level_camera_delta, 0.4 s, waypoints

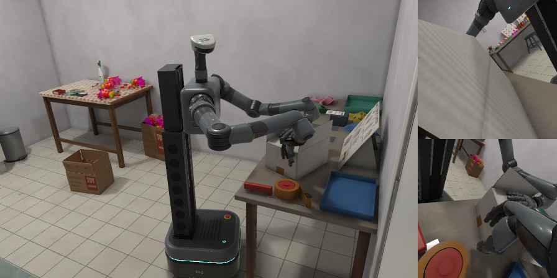R 331 683 1271, -1 100 4, -11 -4 99, 50, tips 17 13 123, 27 80 125, 6 80 125, -15 79 121. L 399 712 1506, -33 89 -32, 64 46 62, 62, tips 24 -70 91, 33 -142 97, 6 -153 101, -22 -147 94. Base. Camera 820, -2 40 91, 100 5 0

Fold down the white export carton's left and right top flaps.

R516500498500495501501t500500500i500500499m500500500r499507500 L499513501498500503501t501501501i500502502m500500500r500500500 B500500500
